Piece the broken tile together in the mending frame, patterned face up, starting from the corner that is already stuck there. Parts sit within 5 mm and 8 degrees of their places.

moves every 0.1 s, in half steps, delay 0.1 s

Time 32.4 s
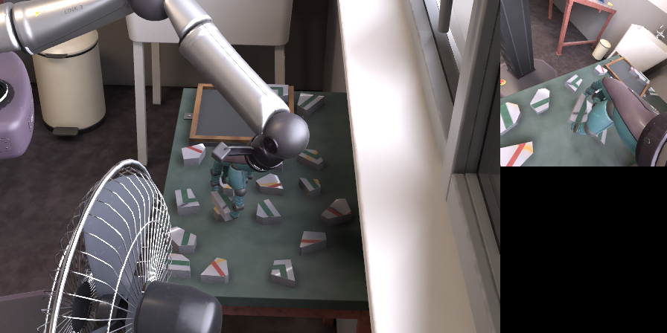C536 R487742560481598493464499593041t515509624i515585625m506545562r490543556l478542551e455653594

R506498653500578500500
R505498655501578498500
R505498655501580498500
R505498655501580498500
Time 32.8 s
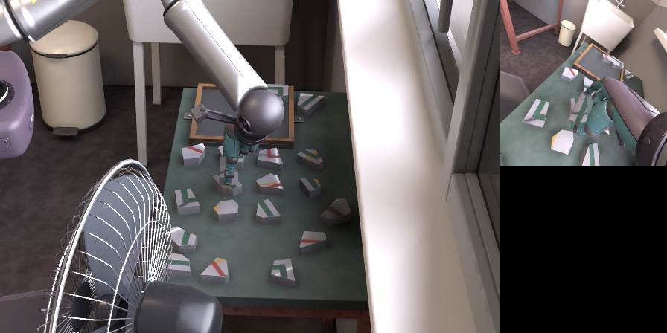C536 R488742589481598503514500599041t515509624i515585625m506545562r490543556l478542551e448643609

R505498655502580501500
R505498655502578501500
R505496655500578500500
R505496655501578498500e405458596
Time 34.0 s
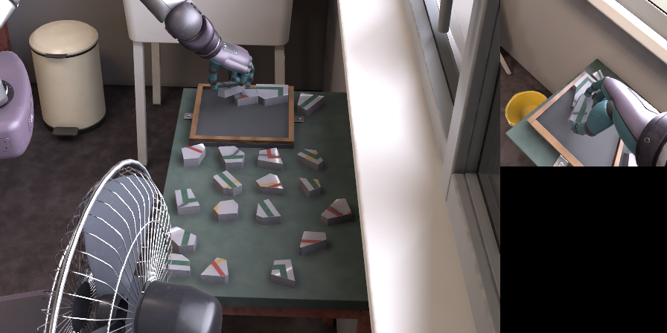C536 R490744663497598520599500516041t515509624i515585625m506545562r490543556l478542551e407628645

R503502549501526498500
R501500523501514498500
R499500508
hold
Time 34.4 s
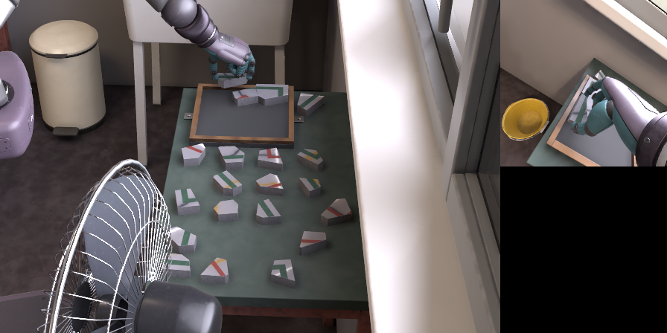C536 R491744669500598520600499503041t515509624i515585625m506545562r490543556l478542551e407627645

hold
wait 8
R499498496
hold
hold
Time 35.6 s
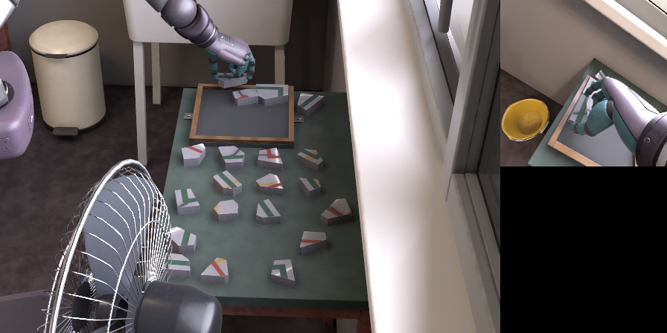C536 R491744669500598520600499503041t515509624i515585625m506545562r490543556l478542551e407627645

hold
R497502495497502497500
R498504493495504494500
R497510495
R499512496
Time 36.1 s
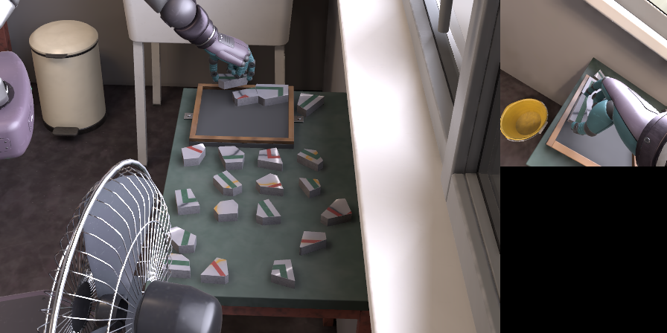C536 R491745669503598518600497502041t515509624i515585625m506545562r490543556l478542551e404630648

R499516496
R499516496
R497516497
R497514497
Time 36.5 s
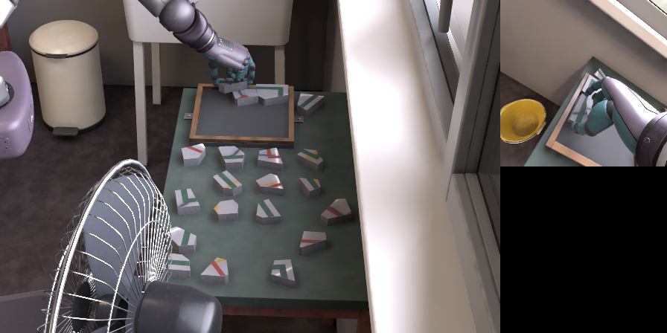C536 R491748668503598518600497502041t515509624i515585625m506545562r490543556l478542551e403634651

R499514497
R499512497
R499508497
R499506497
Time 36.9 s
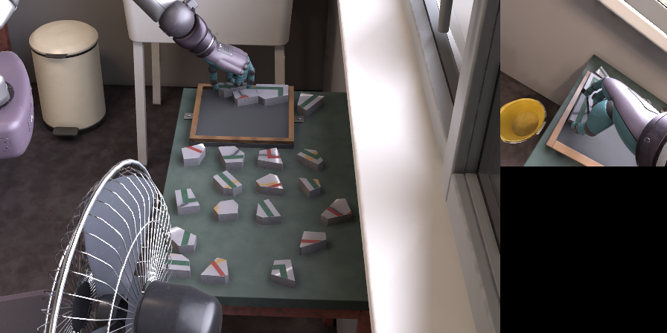C536 R491751669503598518600497502041t515509624i515585625m506545562r490543556l478542551e402636653

hold
hold
hold
R499498497
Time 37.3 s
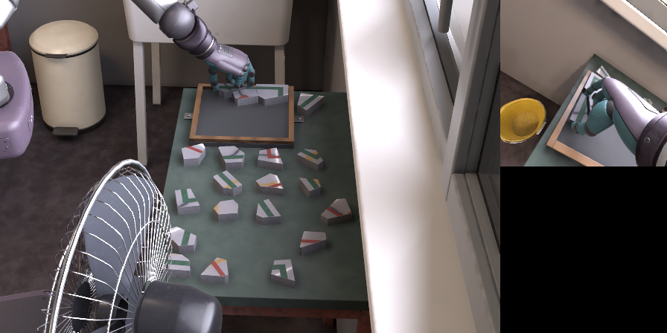C536 R491751668503598518600497502041t515509624i515585625m506545562r490543556l478542551e402637653

hold
hold
hold
R499498497
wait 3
R499500497t500512500i501488500
R497502497501500498500t500503500i500496500
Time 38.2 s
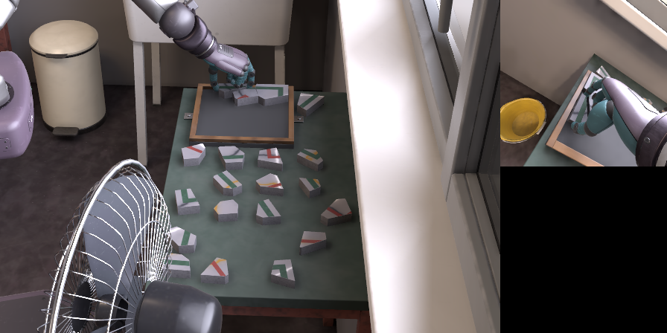C536 R491751668503598518600497502041t515509624i515585625m506545562r490543556l478542551e402636653

R495504496501502492500t500499500i500501500
R493498496502500486500t500497500i500503500
R494492498502500480500t500495500i500504500
R496484501504500480500t500496500
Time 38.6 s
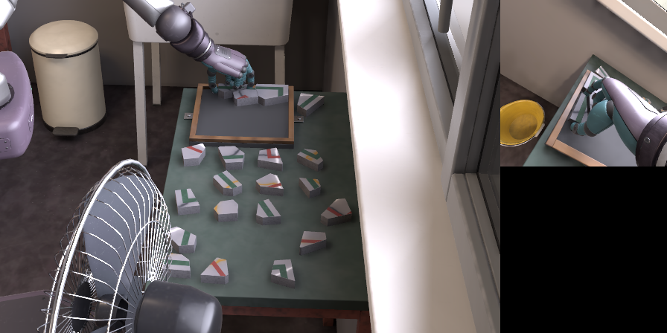C536 R491751668510598519599489501047t515505624i515589625m506545562r490543556l478542551e394644660

R497484501502500486500m500499503r500499502l500499501
R500486500502500492500m500499507r500496504l501498505
Rm500499508r500499505l500499503
Rm500500506r500499503l501498503
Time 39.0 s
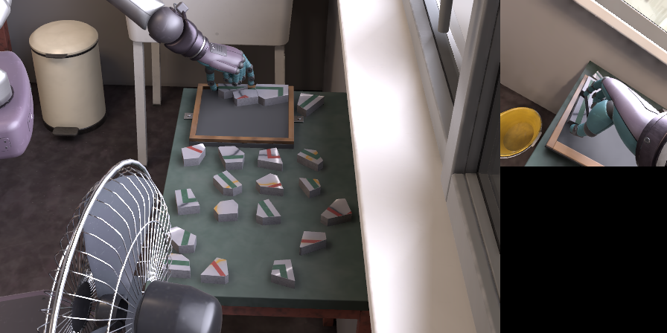C536 R491749668515597520599485501048t515503624i515590625m506543569r490540560l478540554e387649664

Rm500500505r500501504l501498503
hold
Rr500501503l500500502
Rm500500501r500500502l500500502
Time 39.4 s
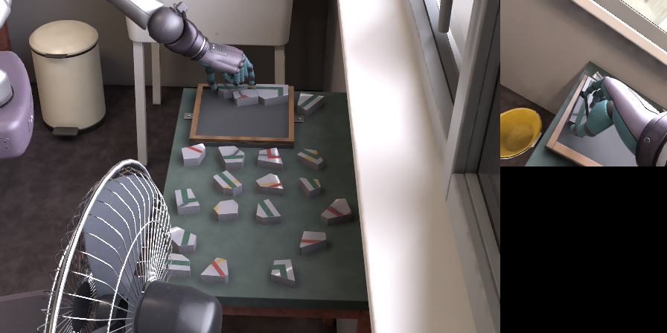C536 R491749668515597520599485501048t515503624i515590625m506543574r490541564l479539558e387649664

R501498498
R506498495r500499501l500500501
R512498495r500499501l500501501
R520498496
R524498497
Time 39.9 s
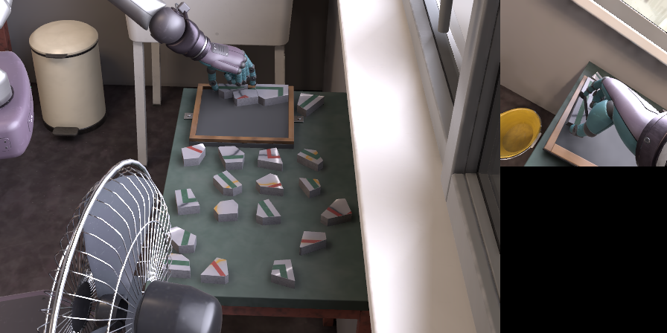C536 R493749668515597520599485501049t515503624i515590625m506543574r490540566l478539560e389649663

R523498499e520504496
R517498499e513504498
R511498499t499501500
hold
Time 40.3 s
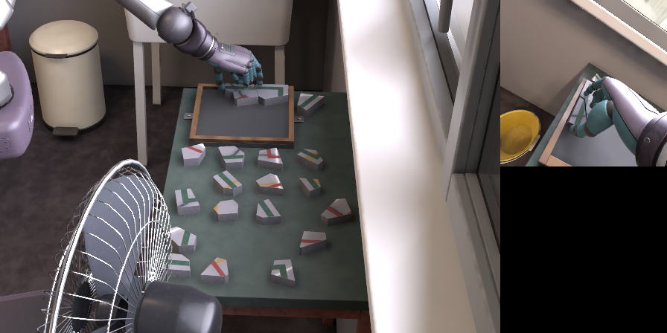C536 R496749668515597520599485501049t515503624i515590625m506543574r490540566l478539560e392649663

hold
Rt500501500
R499498497
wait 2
R497496497
R496492499
R496484499
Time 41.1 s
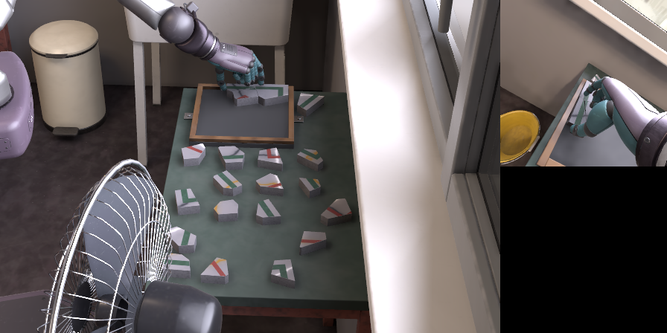C536 R496749668515597520599485501049t515503624i515590625m506543574r490540566l478539560e392649662

R497478497
R498468493500502500500
R497462484500504500500
R494462465497512501500
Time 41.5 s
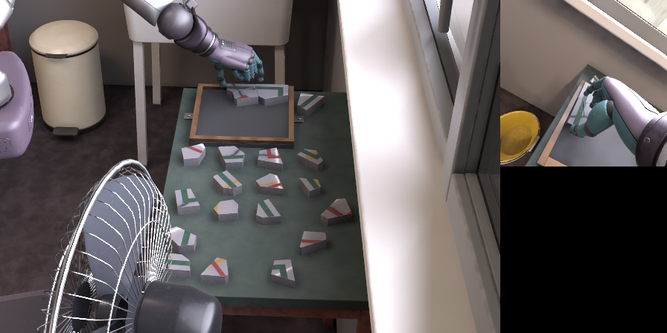C536 R496744668515597520599485500048t515503624i515590625m506543574r490540566l478539560e392644660

R492468439497522501500
R491478409494536506500
R488490381488548511500
R487496362484556516500
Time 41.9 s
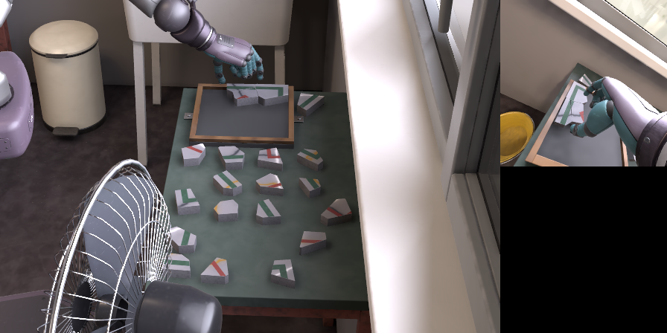C536 R495740657516598516598486487048t515503624i515590625m506543574r490540566l478539560e395634654

R487496351483560522500
R486496346484562522500e590424388
R486496345489562522500e581444396
R485498344493560517500
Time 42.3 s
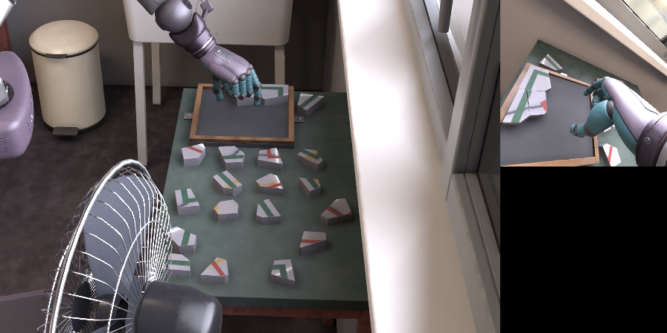C536 R493740629507600501587495451048t515503624i515590625m506543574r490540566l478539560e409621638

R485498344496560511500
R483498343498560506500
R483498341499562502500
R483504341500562500500
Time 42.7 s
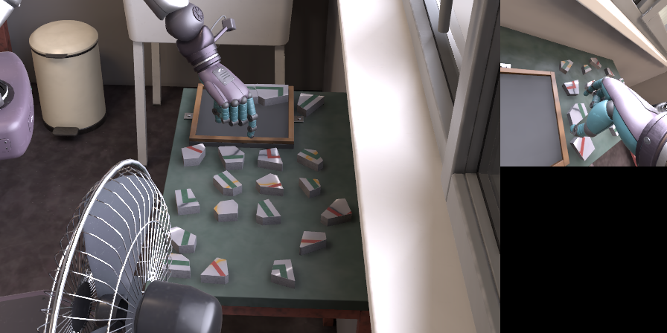C536 R491740606502600499568498427048t515503624i515590625m506543574r490540566l478539560e417619629

R483508341500560500500
R484516346500558500500e560516450
R483522354500556500500
R487526376500548500500
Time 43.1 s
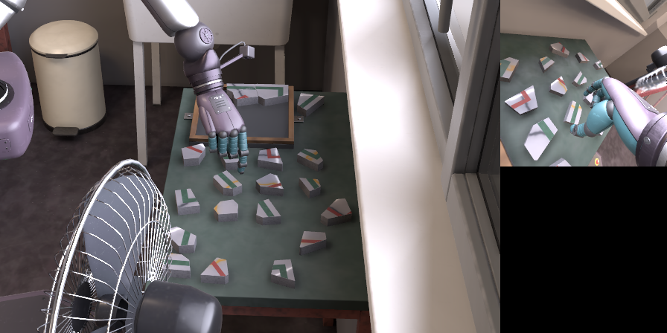C536 R489742577501600498535498406048t515503624i515590625m506543574r490540566l478539560e426621621

R490526400500538500500
R493522435500524500500
R494516460500514500500
hold
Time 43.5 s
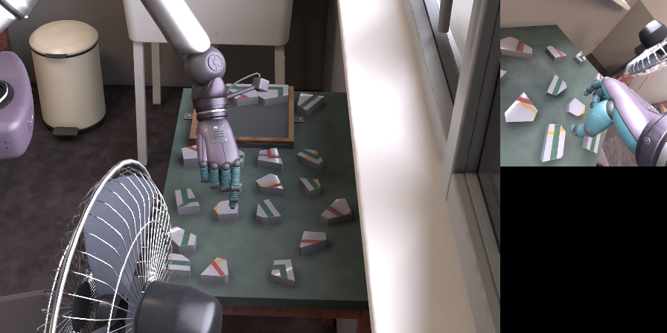C536 R488746564501600499519498402048t515503624i515590625m506543574r490540566l478539560e433624616

R498504493
hold
hold
hold
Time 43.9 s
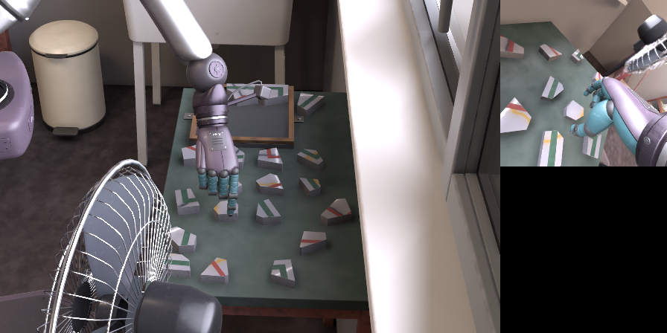C536 R488747563501600498517498401048t515503624i515590625m506543574r490540566l478539560e433625616

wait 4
R498502499t500505500i500495500
R498506499
R500514500t500505500i500495500
R500520500t500505500i500495500
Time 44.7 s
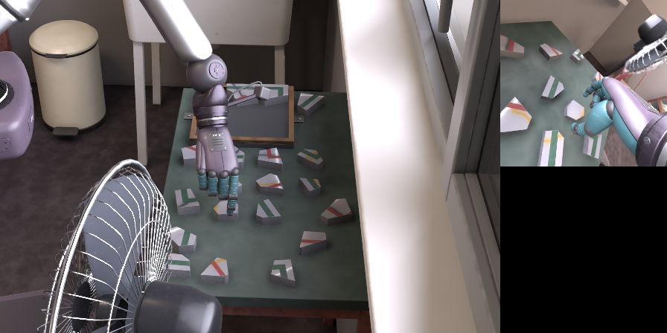C536 R488749563501600498517498401040t515509624i515584625m506543574r490540566l478539560e434626617

R500526500i500495500
R498528499t501500500i500499500
R498522499t500505500i500495500m500500499l500500499
R499514497t500502500i500499500m500500501l501500500
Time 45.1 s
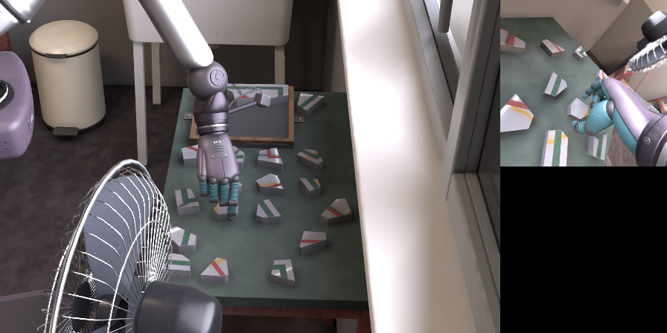C536 R488753563501600498517498401034t515513624i515579625m506543574r490540566l478539559e436630618

R499506497t500506500i501493500m500500499l501500499
Rt500500501i500501500m500500501l501500500
R498500499500502500500t500499500
hold
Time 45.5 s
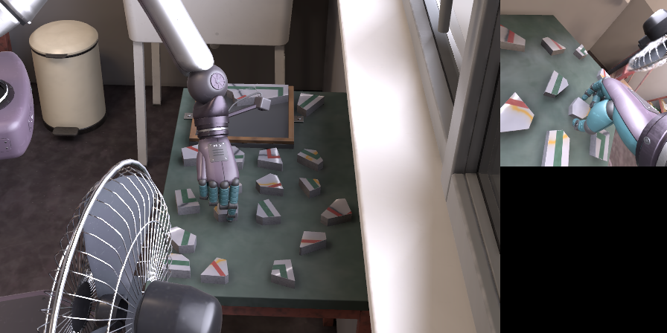C536 R488754563501600498517498401032t515514625i515579625m506543575r490540566l479539559e436630618

hold
hold
Rt500512500i500488500
Rt500505500i500496500m500500499
R499500497t500503500i500497500
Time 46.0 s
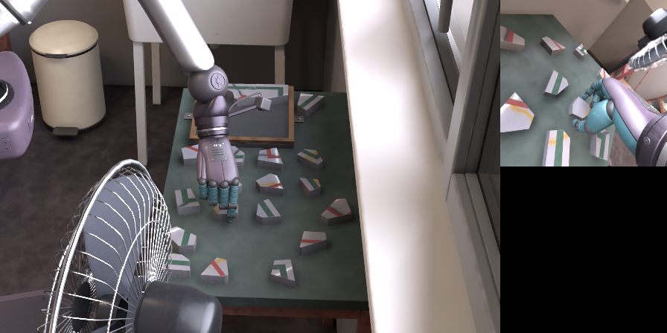C536 R488754563500600498516498401025t515519624i515574626m506543575r490540566l479539559e436630618

Rt500501500i500497500
Rt501508499i501489499m500500499r500500499l500500499
Rt501514497i502484496m500500497r500500497l500500497
Rt501517496i502483495m500500497
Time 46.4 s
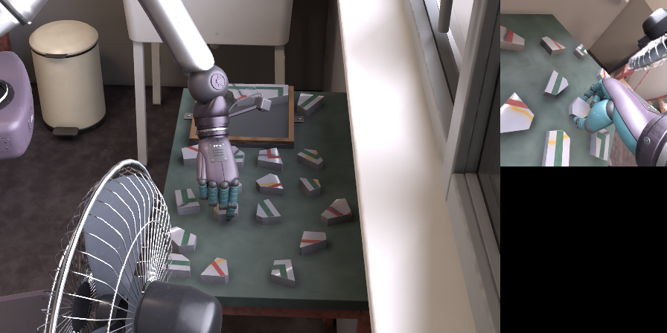C536 R488754563500600498516498401021t515521624i515571626m506543573r490540564l479539558e437631618

Rm500500497r500500497l500500497
Rt502518496i502483496m500500497r500500497
Rm500500497l501501498
Rt501518496m500500497r500500497l501501498
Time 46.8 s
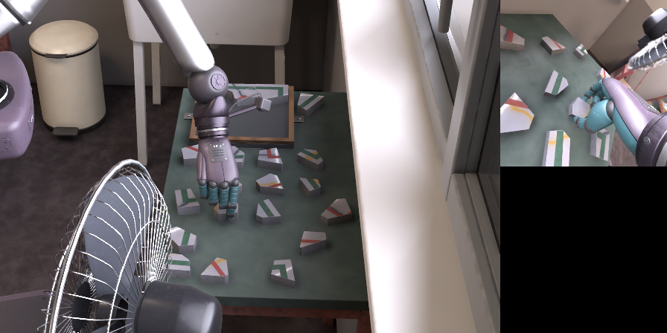C536 R488754563500600498516498401021t515521624i515570625m506543569r490540561l479539555e437631618

hold
R498494499m500500497r500501497l500500498
R498486499
R498474499
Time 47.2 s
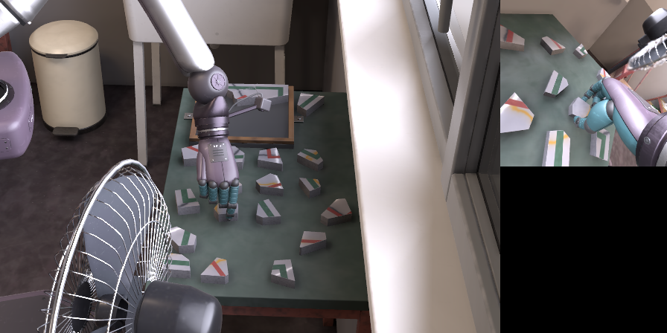C536 R488754563500600498516498401021t515521624i515570625m506543566r491541558l479540553e436630618

R498460499m500501498r499501499l500501499
R498450506500498500500
R498446518
R499452544500496500500t502518496m500501499r500501499l500501499e465464504
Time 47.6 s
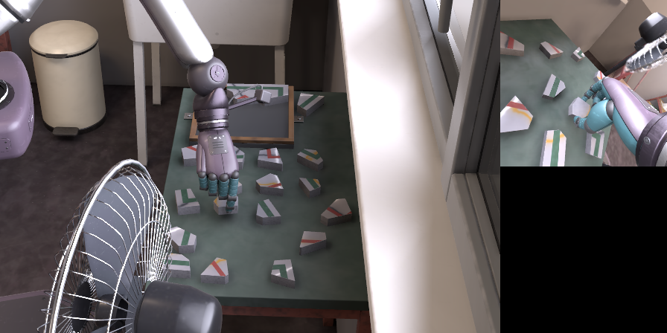C536 R488747564501600498517498401021t515521624i515570625m506544563r490542557l479541552e432624617

R498466573499494502500e465474518
R498478604500492500500e461484536
R498490625500492500500e464496547
R497496642500490500500e463502551
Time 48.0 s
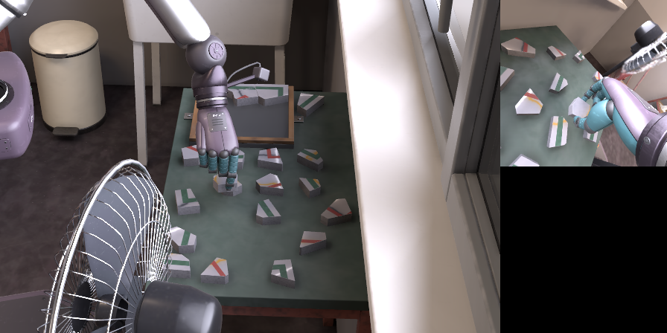C536 R487741579501600498521498402022t515521624i515570625m506545563r490542556l478542551e426621622

R497500648500490500500e467506552
R496500650500490500500e467510550
R496498652500490500500
R496498650502490501500
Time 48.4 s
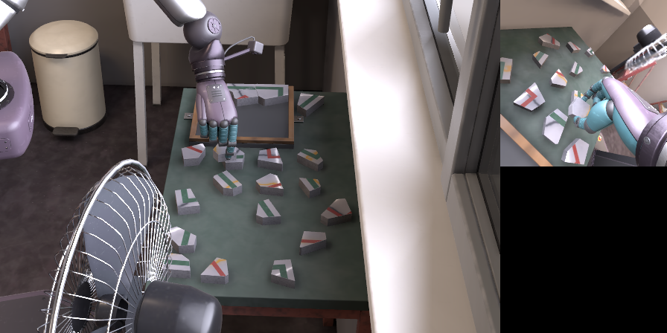C536 R487741601501600498525497403022t515521624i515570625m506545563r490542556l478542551e420622630

R498498652502488501500
R498500651502488501500
R498502651500488500500
R496504646500490500500
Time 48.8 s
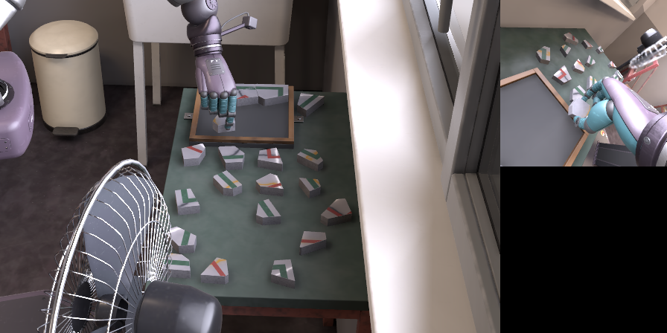C536 R486742630500600498532498405022t515521624i515570625m506545563r490542556l478542551e416627638

R496506644500490500500e493544542
R497508629503492499500e497542535
R498508606503492499500
R497508575
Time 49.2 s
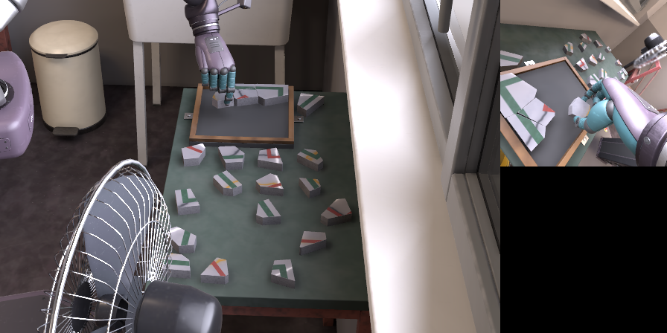C536 R486743653501600498537498407022t515521624i515570625m506545563r490542556l478542551e415634645

R498506546500496500500
R499504523
hold
hold
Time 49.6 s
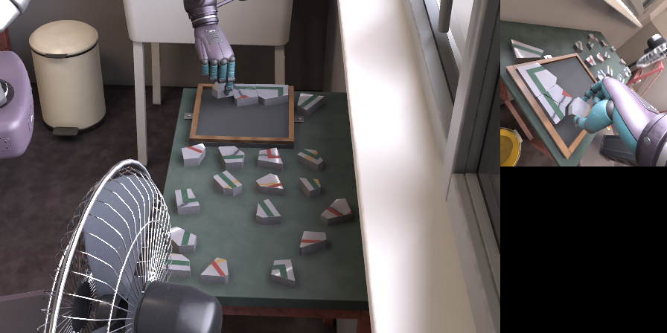C536 R485744659501600498539498408022t515521624i515570625m506545563r490542556l478542551e414637647

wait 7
R499500496
R499502496
R500508494501502503500
R499512496
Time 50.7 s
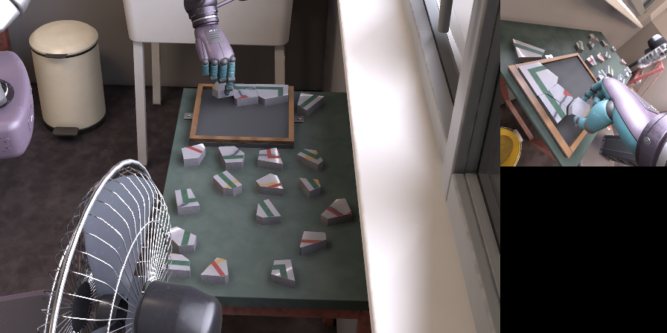C536 R485745659501600498539498408022t515521624i515570625m506545563r490542556l478542551e415637647

R499516497
R498516499500500500500
R498516499
R500516500
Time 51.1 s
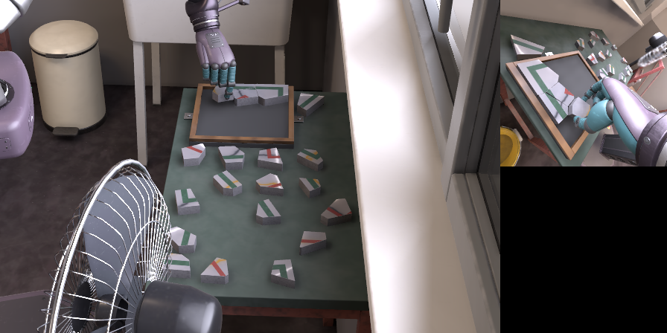C536 R485748659500600498538498408022t515521624i515570625m506545563r490542556l478542551e416639648

R500514500
R500512500
hold
R500504500
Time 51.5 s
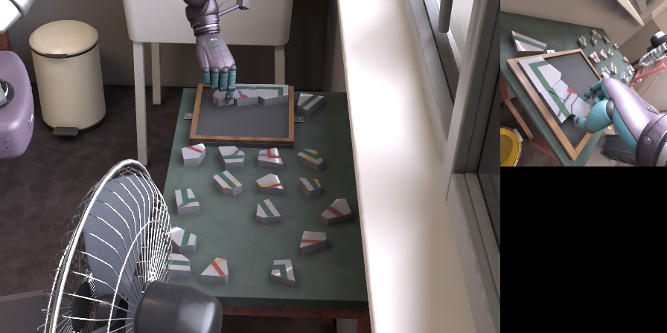C536 R486750659500600498538498408022t515521624i515570625m506545563r490542556l478542551e416641648

hold
hold
R501500498
hold
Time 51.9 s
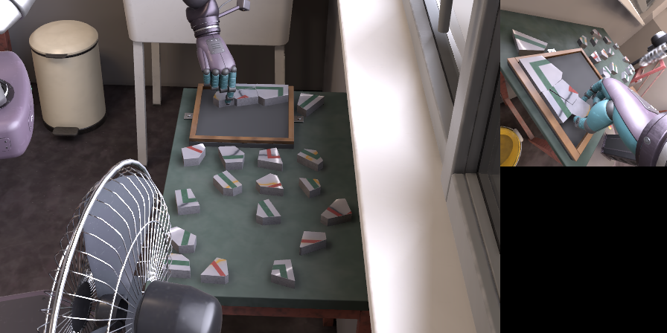C536 R486751660500600498538498408022t515521624i515570625m506545563r490542556l478542551e417642648

hold
hold
Rt502515497i502485497r500501500
Rt501506499i501494499
Rt500499500i500501500r500499500
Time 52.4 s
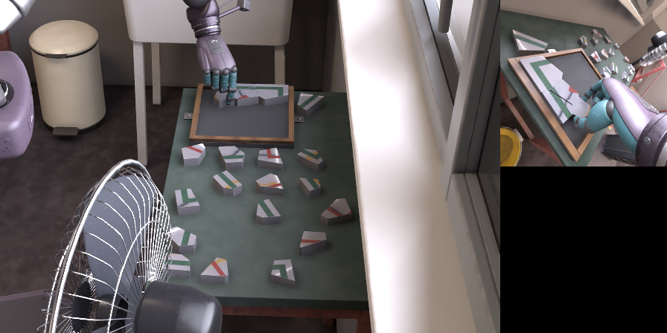C536 R486751660500600498538498408023t515520624i515571626m506545563r490543556l478542551e417642648

Rt500497500i500503500r500499500
Rt500496500i500504500
hold
Ri500503500m500499503r500499502l500499501
Rm500499506r500499506l501497503
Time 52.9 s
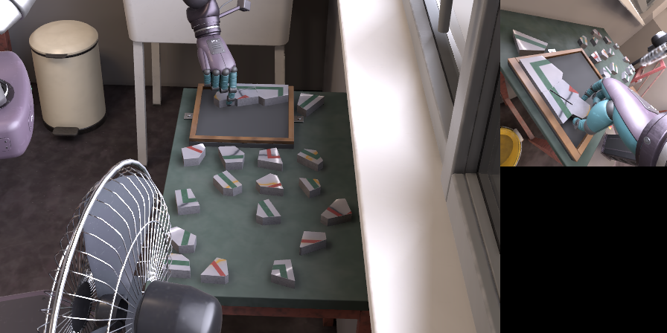C536 R486751660500600498538498408029t515517624i515576626m506545563r490542556l478542551e417642648

Rl500499504
R499490497m500500506l500499503
R499478497m500500505r500500502l500501504
R499462496500498500500m500499505r500500502
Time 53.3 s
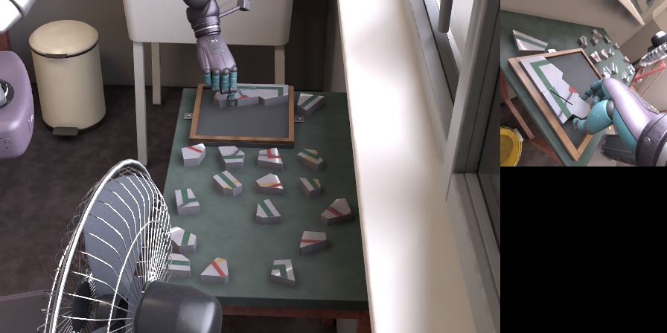C536 R486749660500600498538498408029t515516624i515577626m506544572r490541563l478540556e416641648

R503450490500494500500
R516448478500480500500r500500502l500500501
R529454461501466498500r500500502l500499501
R550470436501446498500
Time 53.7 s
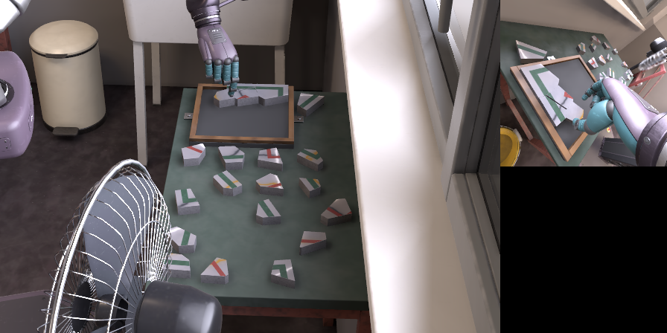C536 R489741656500600498550498413029t515516624i515577626m506543574r490541565l478540558e415634645

R565484416501428498500r500500501
R578494401500412500500l501499501
R583496392501404498500
R586498389501400498500
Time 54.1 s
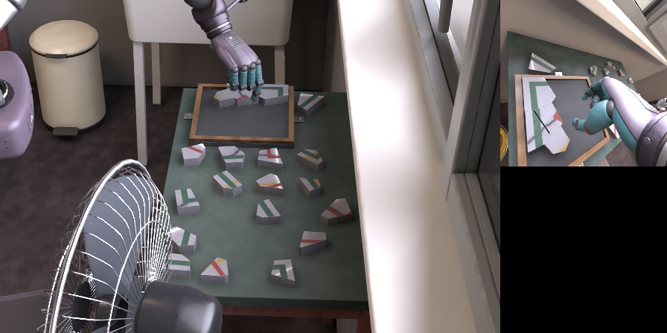C536 R501740642501600498581498441029t515516624i515577626m506543574r490541566l479539559e417626636

R584498388501400498500
R576500398501410498500
R565502414501422498500
R555506427502434501500
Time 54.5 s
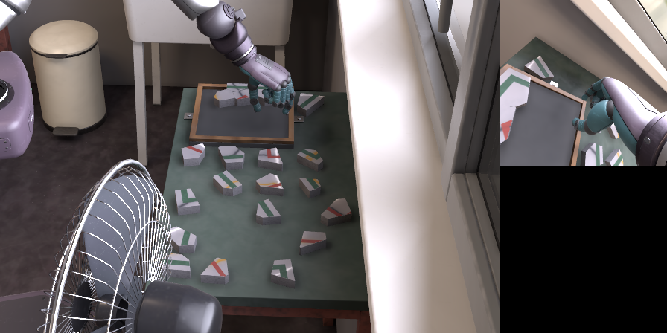C536 R514741626502600499600498490029t515516624i515577626m506543574r490541566l479539559e428622620

R550508434502440501500
R547510437502446501500
R546510441503450499500e560542278
R542510446503454499500e547570267
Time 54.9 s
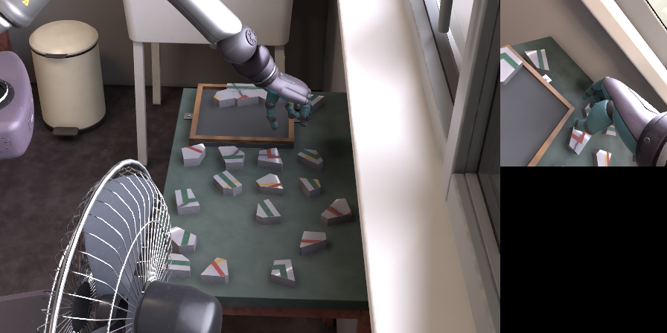C536 R522743616501600499597499524029t515516624i515577626m506543574r490541566l479539559e441624588

R544510447503454499500e533604263
R545514443503452499500e519640269
R542514446503456497500e507646313
R530514457503468497500e499616378
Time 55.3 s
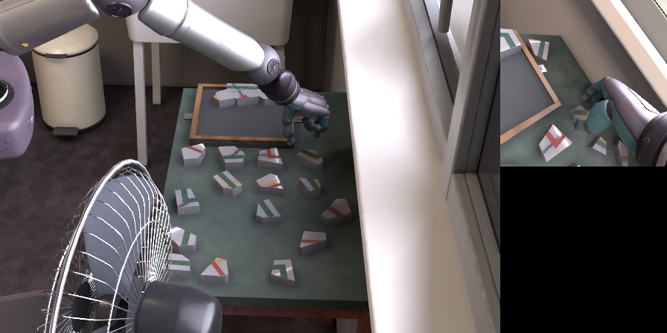C536 R530746607501600500587499549029t515516624i515577626m506543574r490541566l479539559e446643551

R516508476e497572436
R505504491501492498500e500534475
hold
hold
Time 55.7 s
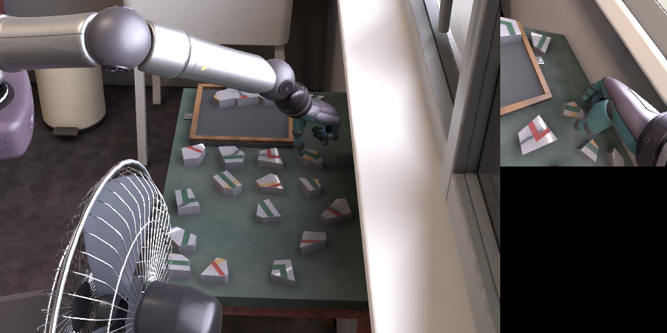C536 R532747604502600501583497556029t515516624i515577626m506543574r490541566l479539559e446652543

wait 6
R497500503
hold
hold
R497498501
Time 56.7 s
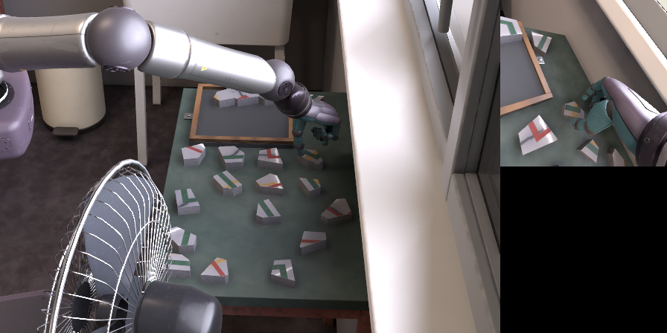C536 R532747604502600501583497555029t515516624i515577626m506543574r490541566l479539559e446652543

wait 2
R497508501
R497518501
R497528501
R497528501
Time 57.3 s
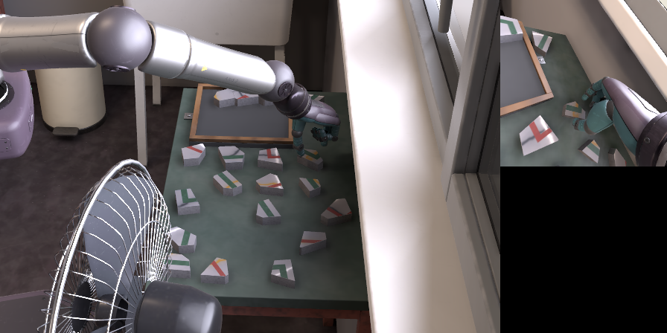C536 R532749604502600501583497555029t515516624i515577626m506543574r490541566l479539559e447653543

R498522499500500500500
R498516499
hold
hold
